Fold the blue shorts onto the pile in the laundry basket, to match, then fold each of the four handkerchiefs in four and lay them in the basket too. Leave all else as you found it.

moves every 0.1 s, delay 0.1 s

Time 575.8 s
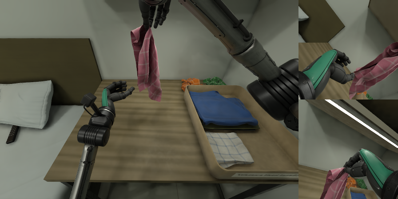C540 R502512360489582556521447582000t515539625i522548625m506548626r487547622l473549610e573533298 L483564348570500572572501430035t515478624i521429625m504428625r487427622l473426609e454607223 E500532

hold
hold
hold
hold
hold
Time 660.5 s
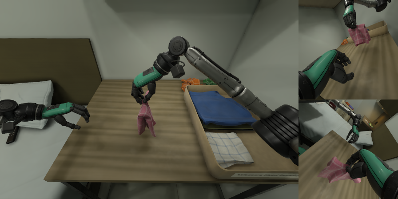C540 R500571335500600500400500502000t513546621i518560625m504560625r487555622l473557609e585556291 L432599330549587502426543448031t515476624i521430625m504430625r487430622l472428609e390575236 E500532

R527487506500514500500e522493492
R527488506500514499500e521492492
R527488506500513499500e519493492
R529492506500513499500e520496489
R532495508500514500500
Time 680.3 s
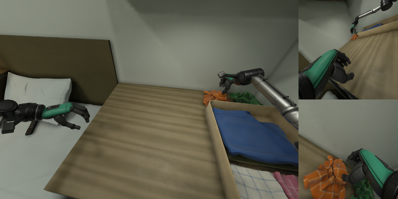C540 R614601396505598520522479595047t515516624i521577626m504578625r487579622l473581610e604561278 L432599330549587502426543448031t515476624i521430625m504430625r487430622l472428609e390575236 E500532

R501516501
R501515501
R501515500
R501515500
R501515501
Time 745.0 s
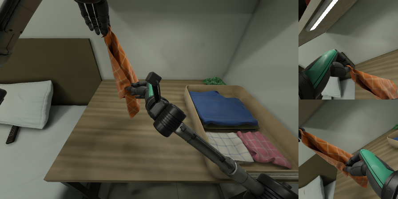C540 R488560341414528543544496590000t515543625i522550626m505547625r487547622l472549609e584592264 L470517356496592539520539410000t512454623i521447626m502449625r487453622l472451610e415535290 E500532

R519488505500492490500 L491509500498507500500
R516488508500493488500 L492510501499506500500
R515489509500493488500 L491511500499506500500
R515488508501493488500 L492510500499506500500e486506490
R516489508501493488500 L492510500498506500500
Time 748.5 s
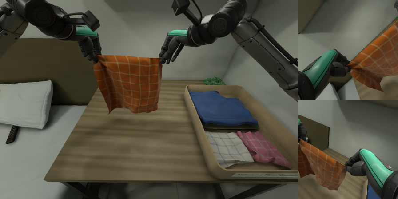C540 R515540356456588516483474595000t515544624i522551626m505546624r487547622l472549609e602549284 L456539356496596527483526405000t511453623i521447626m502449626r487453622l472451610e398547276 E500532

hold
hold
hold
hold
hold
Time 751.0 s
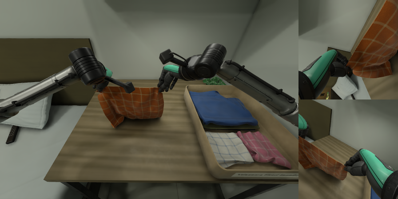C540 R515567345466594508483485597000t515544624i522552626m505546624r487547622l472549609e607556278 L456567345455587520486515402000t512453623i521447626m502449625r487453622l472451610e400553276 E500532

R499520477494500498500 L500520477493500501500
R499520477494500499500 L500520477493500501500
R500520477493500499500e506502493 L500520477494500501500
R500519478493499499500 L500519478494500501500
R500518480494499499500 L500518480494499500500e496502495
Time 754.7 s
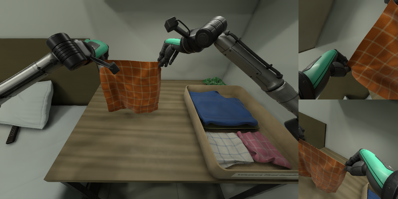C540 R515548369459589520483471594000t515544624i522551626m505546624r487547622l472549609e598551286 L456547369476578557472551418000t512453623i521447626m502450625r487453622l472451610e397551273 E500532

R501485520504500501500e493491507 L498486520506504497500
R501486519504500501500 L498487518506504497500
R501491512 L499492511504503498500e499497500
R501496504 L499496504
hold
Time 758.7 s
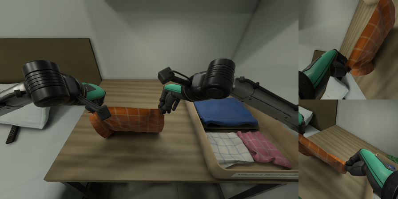C540 R515574323469595493482501598000t515545624i522552626m505546624r487547622l472549609e611557273 L456574322466593511467499406000t511452622i521447626m502448626r487453622l472451610e388550262 E500532

R500517489496500499500e503502495 L501517489494498500500
R500517492497500500500 L500517492495498500500
R500516495498500500500 L500516495496498499500
R500517496 L500516497496499499500
R500516496498500499500 L500516497496499500500
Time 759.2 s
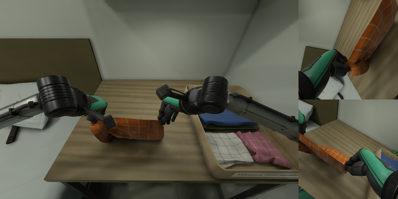C540 R515583318470595488483507598000t515545624i522552626m505546624r487547622l472549609e612560271 L456583318466594501471491405000t512451622i521446626m501447627r487453622l472451610e388553261 E500532

R500516496 L500517496497498500500m504513493
R500515496499500500500 L500514497497498499500
R501509498 L500509498
R501503499499500500500
hold
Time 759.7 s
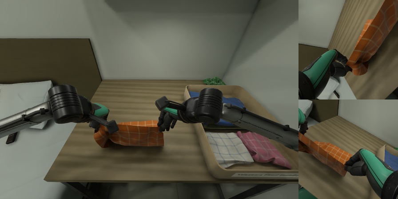C540 R515590317470595487483508598000t515545624i522552626m505546624r487547622l472549609e613563268 L456590316467594496472486405000t514452622i522446626m507446627r487453622l472451610e389555260 E500532

hold
hold
hold
hold
hold
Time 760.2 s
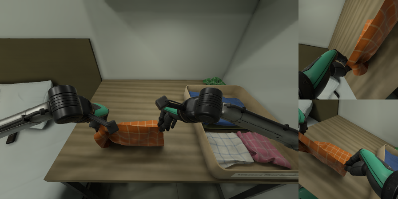C540 R515590317470595486483509598000t515545624i522552626m505546624r487547622l472549609e613563269 L456590316467594496472486405000t513452622i522446626m508446628r487453622l472451610e389555260 E500532

hold
hold
R500501500 L499501500
R498509501500499500500 L499508498499500500500
R496518501499498500500 L498517497498500501500e498501497
R495522501499497500500 L498521496498500501500
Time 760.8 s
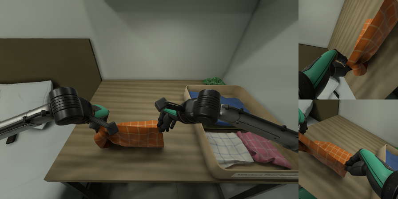C540 R515593317471595486482509598000t515545624i522552626m505546624r487547622l472549609e612563269 L456592316466594495472485405000t514452622i522446626m508445628r487453622l472451610e389555260 E500532

R495521502499497500500 L499520498498500500500
R496516506498498499500 L499516503498499500500
R498511510496498499500 L499511508498498501500
R499508512495498499500 L499508511498497501500
R499508513495498499500 L499508513498497500500
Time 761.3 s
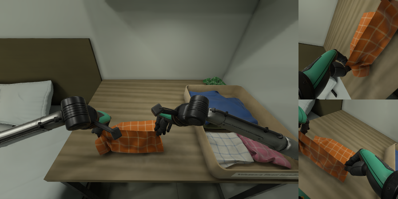C540 R513601320473594480478514596000t515545624i522552626m505546624r487547622l472549609e610567269 L455601317465593490475481405000t513452622i522446626m508445628r487453622l472451610e389557259 E500532

R499508515496498498500 L499508515497498500500
R499508517496499498500e490498511 L499508516497499501500
R498508517496500498500 L499508516497499501500
R498508517496500497500 L499508517498498501500
R498508518496500497500 L499508517498498500500
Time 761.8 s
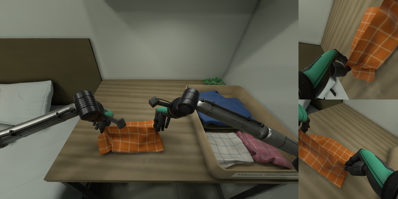C540 R512606328476593471476523594000t515545624i522552626m505546624r487547622l472549609e604567274 L454605325465592484478475406000t514452622i522446626m508445628r487453622l472451610e393560264 E500532

R498508518496500497500 L498508516497499500500
R499509516497500498500 L498508515497499501500
R499510514498501498500 L499509515497498501500
R499510514498501498500 L499509514497498501500
R499510515498501498500 L499509514498498501500
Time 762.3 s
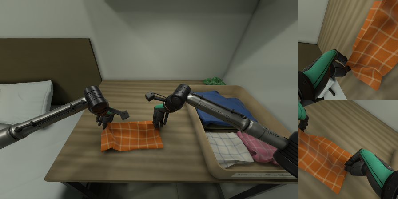C540 R511611336480592466478530593000t515545624i522552626m505546624r487547622l472549609e597567280 L453610333464591478481470407000t513452622i522446626m508445628r487453622l472451610e398562269 E500532

R499511515497501498500 L499510514498499500500
R499510513498501498500 L499509514498499500500
R499506508499501498500 L499505508498499500500
hold
L500500500
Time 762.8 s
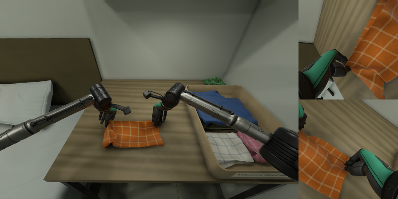C540 R511616342483591462480535592000t515545624i522552626m505546624r487547622l472549609e591568283 L453614339464589473483465408000t513452622i522446626m508445628r487453622l472451610e403564272 E500532

hold
hold
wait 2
L500499499
hold
hold
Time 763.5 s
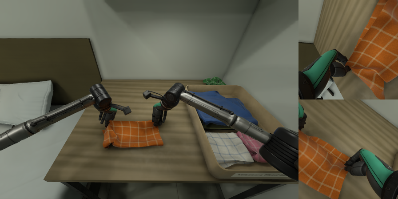C540 R511616342483591462481534592000t515545624i522552626m505546624r487547622l472549609e591568283 L453614339464589473483466408000t513452622i522446626m508445628r487453622l472451610e403564273 E500532

hold
R500502503499500499500 L500503504499500501500
R500505506498499498500 L499507507498500501500
R500507507498499497500 L499509509
R499507506499499497500 L499508509498500500500
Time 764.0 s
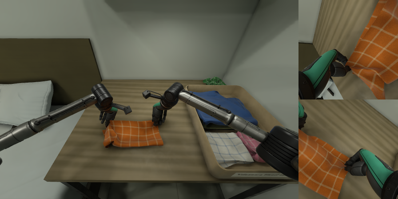C540 R511617344485591461481536591000t515545624i522552626m505546624r487547622l472549609e589568284 L453616341464589472484464408000t513452622i522446626m508445628r487453622l472451610e404564274 E500532

R500504504 L499504505
hold
hold
hold
R500499501t505535480i497476489 L500499501t506470482
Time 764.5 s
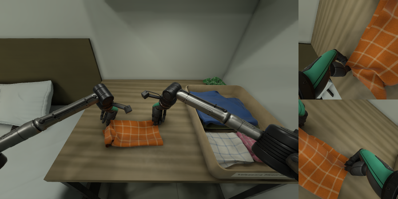C540 R511618346487591460481537591000t515545624i522552626m505546624r487547622l472549609e587568285 L452617343464588470484463409000t513452622i522446626m508445628r487453622l472451610e406565275 E500532

R500498502t503527486i497480491m500495497r500502500l500501500 L499499503t505478488i498518492m497512493r500498500l500498500
R500498503t501506496i499494497m499505500r500508500l499505500 L499498504t503498498i499505497m497503496r500492500l499493500
R500498503t500498500i499498499m499505501r500506500l500505500 L499497503t502507502i499502499m498502498r500493500l500494500
R500497503t499490500i499505498m500512501r500508500l500510500 L500497503t503514502i500496499m499495498r501492500l499488500
R500497504t499494501i499501499m500507502r500502500l500504500 L499497503t503511502i499499499m500498498r500496500l500496500
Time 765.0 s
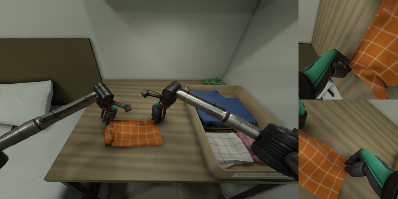C540 R511618347487591460481537591000t515543624i522555627m504550624r487553622l472553609e586567286 L452617344464588470484463409000t513456623i521444626m504446626r487447622l472445610e406565275 E500532

R500497506t500489500i499506498m501511501r500507500l500507500 L498497505t503514501i500493499m499492499r500492500l501494500
R500496508t500496500i500503500m500503500r500503500l500503500 L497496508t500504500i500497500m500497500r500497500l501499500
R500495509t500493500i500507500m500506500r500508500l500508500 L496495509t500506500i500493500m500493501r500492500l500493500e502494505
R500496509t500498500i500503501m500501500r500504500l500504500 L496495509t499501500i500497501m500497501r500496500l500496500
R500496509t500493500i500508501m500507500r500508500l500508500 L496496509t499505500i500494500m500494500r500492500l500493500
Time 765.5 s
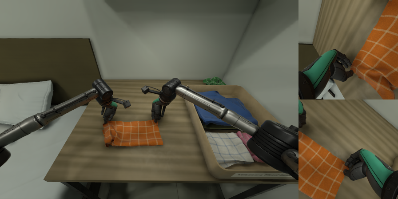C540 R511616351487591460481537591014t515532624i521561625m504561625r487561622l472563609e584566287 L451615348463588470484463409016t515469624i521438625m504438625r487438622l472436610e407563277 E500532

R500494508500499500500t500498500i500502500m500502500r500503500l500502500 L496494509t500502500i500498500m500498500r500498500l500497500
R499487504503494500500t500493500i500507500m500507500r500507500l500507500 L492487505503503495500t500504500i500496500m500496500r500496500l500495500
R498481499506489500500t500499500i500501500m500501500r500501500l500501500 L489480500505505490500t500502500i500498500m500498500r500499500l500498500
R497478495508486499500t500494500i500507500m500506500r500506500l500506500e510491501 L486476497506506487500t500503500i500497500m500497500r500497500l500497500
R496477494509485499500t500499500i500501500m500501500r500501500l500501500 L486476497506506486500
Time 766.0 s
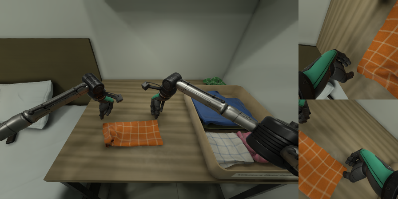C540 R510610353491593464471532590026t515526624i521567626m504567626r487568622l472570609e583564288 L447608351471593476476469408025t515473624i521433625m504433625r487432622l473430610e403561275 E500532

R497477496508485499500t500493500i500506500m500507500r500507500l500507500 L486476498506506487500t500502500i500498500m500498500r500498500
R497478496508485499500t501498500i500501500m500501500r500501500l500501500 L487477498506506487500t500502500i500498500r500498500l500498500
R498478496508486499500t501493500i500506500m500507500r500507500l500506500 L487477498506506487500m500499500
R498479495507486500500t500494500i500506500m500506500r500506500l500506500 L487478498506506487500
R499486497504491500500 L492485498504504492500
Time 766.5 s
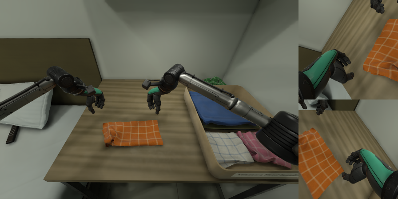C540 R509598351501598478448519583039t515520624i521573626m504574626r487574622l472576609e588559289 L441596350492599490460487409031t515476624i521430625m504430625r487429622l473428610e391557263 E500532

Rt500497500 L497495499
hold
hold
R494501496501494501500t500499500i500501500m500501500r500501500l500501500 L497499499501501498500
R488502491503488502500t500498500i500502500m500502500r500502500l500502500 L494498498502502496500
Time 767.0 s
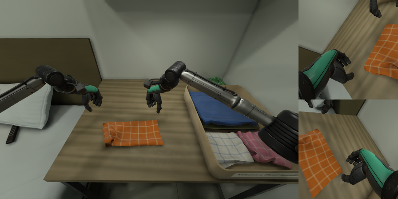C540 R509596350502598481443517580047t515516624i521578626m504578626r487578622l472581609e589558288 L439594350496600492457492410031t515476624i521430625m504430625r487429622l473427610e389555260 E500532

R486503490504486502500 L492498497502503495500
R486504490503486502500t500498500i500502500 L492498497502504495500
R486504490503485502500t500498500i500502500m500501500r500502500l500501500 L492498498502504496500
R487503491503485502500t500498500i500502500m500502500l500502500 L493499498502503496500
R487503491503485502500t500498500i500502500r500502500l500502500 L493498498503503495500
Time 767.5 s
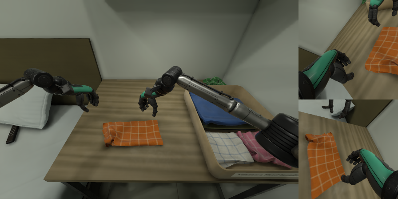C540 R502598346503599488423510563052t515513624i521580626m504580626r487581622l472583609e588561288 L436593349504600496451499413031t515476624i521430625m504430625r487429622l473427610e386554255 E500532

R487503491504486502500t500498500i500502500m500502500r500502500l500502500 L493498497503503495500
R486504490504486502500t500498500i500502500m500502500l500502500 L492498497502503495500
R486504490503485502500t500498500i500502500m500502500r500502500 L493498498502504495500
R487503491503485502500t500498500i500502500m500502500r500502500l500502500e496501501 L493499498502504496500
R487503491503486502500t500498500i500502500m500502500r500502500e496500501 L492499498502503496500
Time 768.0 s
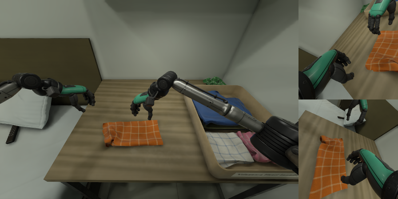C540 R495600341502600495409504540058t515511624i521583626m504583626r487584622l472586609e585563288 L432592348513599501446508416031t515476624i521430625m504430625r487429622l473427610e383553250 E500532

R487503491503486502500t500498500i500502500m500502500r500502500l500502500 L492498498503503495500
R487505490503486502500l500501500 L493498497503504495500
R487509492502486502500 L493499496503505494500
R486515493500487501500 L492498495503505493500
R485518493500488501500 L493498494504506493500
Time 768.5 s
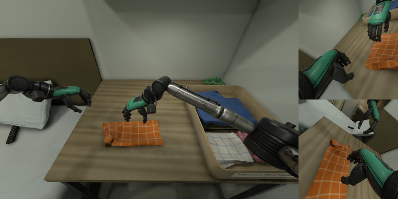C540 R487604337500600500401500516062t515509624i521585626m504585626r487586622l472588609e582565289 L429591347522597505442517421031t515476624i521430625m504430625r487429622l473427610e382552246 E500532

R485518493500489501500 L493498494504506493500
R486517493500489501500 L493498493504506492500
R487516493500489500500 L494498493504506493500e498498495
R492511496500493500500 L496499496503504495500e498496496
Le499497499
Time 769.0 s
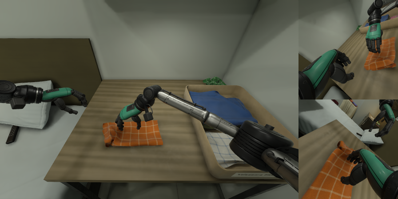C540 R480613333499600499400499495062t515509624i521585626m504585626r487586622l472588609e574568289 L426590344535593509437531429031t515476624i521430625m504430625r487429622l473427610e380551242 E500532

hold
hold
hold
hold
R500504499
R501509499
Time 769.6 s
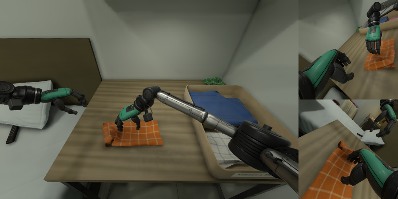C540 R480613333499600499400499495062t515509624i521585626m504585626r487586622l472588609e573569289 L426590344536593509437532429031t515476624i521430625m504430625r487429622l473427610e380550242 E500532

R502511499
R502510499
R501509499
R500507500
R500506500
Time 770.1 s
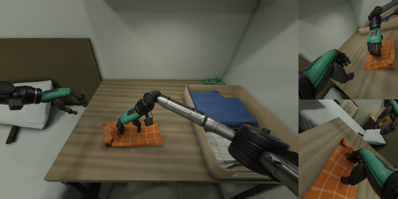C540 R480619333499600499400499495062t515509624i521585626m504585626r487586622l472588609e573571288 L426590344536593509437532429031t515476624i521430625m504430625r487429622l473427610e380550242 E500532

R500505500
R500503500
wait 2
Rt500502500i500498500m500499500r501498500l500498500
Rt500507500i500497500m500498500r501494500l500494500
Rt501513500i500494500m500497500l500494500
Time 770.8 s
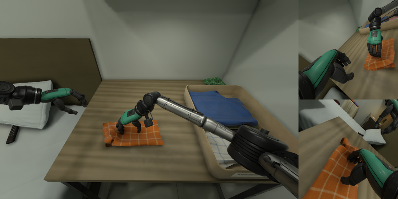C540 R480620333499600500400499495062t515508624i521585626m504585625r487586622l472588609e572571288 L426590344536593509437532429031t515476624i521430625m504430625r487429622l473427610e380550242 E500532

Rt501518498i500492499m500495499r500496500
Rt501519497i500491499m500494499r500497500l500497500
Rt501514498i500493499m500493499r500495500l500495500
Rt500506499m500495500r500494500l500494500
Rt500497501i500499500m500497500r500497500l500497500
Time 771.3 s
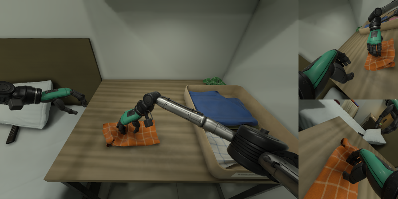C540 R480620333499600499400499495035t516527622i521576625m504579624r488578622l473580609e572571288 L426590344536593509437532429031t515476624i521430625m504430625r487429622l473427610e380550242 E500532

Rt499490502i500503501m500501501r500502500l500502500
Rt499487502i500505501m500503501r500505500l500506500
Rt499487502i500505501m500503501
Rt500488501i500504500m500503501
Rt500489501i500503500
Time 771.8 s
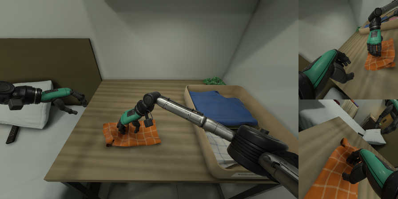C540 R480620333499600499400499495043t515520624i521578626m504578625r488579622l473582609e572571288 L426590344536593509437532430031t515476624i521430625m504430625r487429622l473427610e380550242 E500532

Rt500490500i500501500m500502500
Rt500494500i500497500m500500501r500499500l500498500
Rt500504500i500498500m500499500r500495500l500495500
Rt501514499i500495500m500497500l500494500
Rt501522497i500492499m500495499
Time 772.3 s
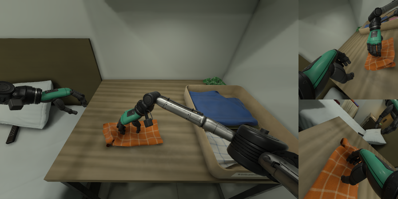C540 R480620333499600500400499495052t515512624i521579625m504579625r488578622l473580609e572571288 L426590344536593509437532429031t515476624i521430625m504430625r487429622l473427610e380550242 E500532

Rt502527494i499489498m500493498
Rt502521495i499489498m500492499r500496500l500496500
Rt500507499i500494499r500494500l500495500
Rt499498501r500494500l500495500
Rt499492503i500502501m500500501r500498500l500498500
